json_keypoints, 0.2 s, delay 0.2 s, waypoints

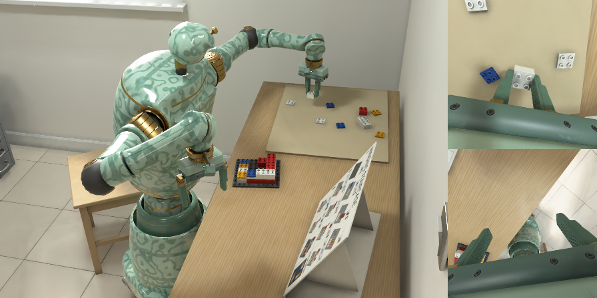R 404 -410 234, 1 0 -100, -55 -83 -1, 110. L 424 529 72, 0 0 -100, -97 24 0, 31. Base. Camera 971 -1417 1144, -37 74 -56, 91 42 -5
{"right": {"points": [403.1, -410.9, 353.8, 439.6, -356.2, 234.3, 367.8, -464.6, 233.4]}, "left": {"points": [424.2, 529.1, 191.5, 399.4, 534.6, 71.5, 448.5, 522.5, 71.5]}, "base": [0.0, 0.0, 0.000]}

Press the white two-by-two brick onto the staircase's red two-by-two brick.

{"right": {"points": [403.8, -410.5, 353.4, 440.2, -355.8, 233.8, 368.5, -464.2, 233.0]}, "left": {"points": [424.9, 475.8, 200.6, 405.4, 481.8, 80.7, 442.7, 468.3, 80.5]}, "base": [0.2, 0.2, 0.000]}
